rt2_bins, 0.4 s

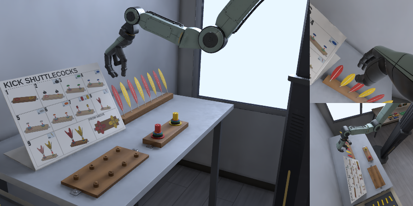R 600 385 1042, -15 -10 -98, 85 50 -18, 28, tips 20 33 149, 30 80 150, 8 80 150, -13 49 80. Base. Camera -632 945 1344, 81 -49 -31, -52 -85 1

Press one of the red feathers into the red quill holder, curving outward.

0 168 66 129 120 146 125 193 128 128 128 128 128 128 128 128 128 128 128 128 128 128 128
